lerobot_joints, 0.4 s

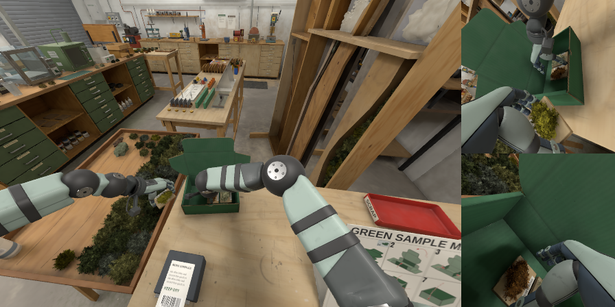R joints 102 -15 55 75 56 17 0, 537 88 48, 1 -1 -100, 100 4 1, 81, tips 13 -8 104, 18 84 106, 3 87 105, -10 88 102. L joints 132 69 38 119 35 -3 -84, 461 264 126, 1 0 -100, -75 66 0, 67, tips 12 1 104, 17 -79 105, 4 -79 105, -10 -79 102. Torso joints 806. Base. Head 0 43. Camera 138 3 664, 73 0 -68, 0 -100 0
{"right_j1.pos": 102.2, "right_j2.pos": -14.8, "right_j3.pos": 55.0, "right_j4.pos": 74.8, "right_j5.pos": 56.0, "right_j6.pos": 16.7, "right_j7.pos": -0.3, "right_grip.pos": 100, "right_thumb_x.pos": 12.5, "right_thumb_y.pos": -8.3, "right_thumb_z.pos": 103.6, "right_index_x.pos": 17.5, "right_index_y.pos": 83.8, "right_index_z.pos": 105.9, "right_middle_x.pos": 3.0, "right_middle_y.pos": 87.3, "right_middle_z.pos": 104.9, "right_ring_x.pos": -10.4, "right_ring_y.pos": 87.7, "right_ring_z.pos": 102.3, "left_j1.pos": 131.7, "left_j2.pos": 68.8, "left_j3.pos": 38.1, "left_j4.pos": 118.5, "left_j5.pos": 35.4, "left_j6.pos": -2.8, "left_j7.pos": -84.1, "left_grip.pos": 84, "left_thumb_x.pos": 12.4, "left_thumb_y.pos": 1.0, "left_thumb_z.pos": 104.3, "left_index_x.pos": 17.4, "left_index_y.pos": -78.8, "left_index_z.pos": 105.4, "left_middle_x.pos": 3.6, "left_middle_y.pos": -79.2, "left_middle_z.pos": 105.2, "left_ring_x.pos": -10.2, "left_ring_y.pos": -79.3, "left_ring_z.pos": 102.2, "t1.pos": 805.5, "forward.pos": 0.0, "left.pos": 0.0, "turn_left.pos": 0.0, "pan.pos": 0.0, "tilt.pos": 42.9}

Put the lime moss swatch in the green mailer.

{"right_j1.pos": 112.6, "right_j2.pos": -12.0, "right_j3.pos": 61.1, "right_j4.pos": 79.4, "right_j5.pos": 61.0, "right_j6.pos": 9.7, "right_j7.pos": 0.3, "right_grip.pos": 100, "right_thumb_x.pos": 12.5, "right_thumb_y.pos": -8.2, "right_thumb_z.pos": 103.5, "right_index_x.pos": 17.7, "right_index_y.pos": 87.3, "right_index_z.pos": 104.6, "right_middle_x.pos": 3.1, "right_middle_y.pos": 87.2, "right_middle_z.pos": 104.9, "right_ring_x.pos": -10.4, "right_ring_y.pos": 87.4, "right_ring_z.pos": 102.2, "left_j1.pos": 131.7, "left_j2.pos": 68.7, "left_j3.pos": 38.1, "left_j4.pos": 118.4, "left_j5.pos": 35.4, "left_j6.pos": -2.9, "left_j7.pos": -84.1, "left_grip.pos": 65, "left_thumb_x.pos": 12.6, "left_thumb_y.pos": -13.0, "left_thumb_z.pos": 105.1, "left_index_x.pos": 17.6, "left_index_y.pos": -70.9, "left_index_z.pos": 106.1, "left_middle_x.pos": 3.5, "left_middle_y.pos": -74.7, "left_middle_z.pos": 105.1, "left_ring_x.pos": -10.5, "left_ring_y.pos": -76.4, "left_ring_z.pos": 102.1, "t1.pos": 805.4, "forward.pos": 0.0, "left.pos": 0.0, "turn_left.pos": 0.0, "pan.pos": 0.1, "tilt.pos": 42.9}
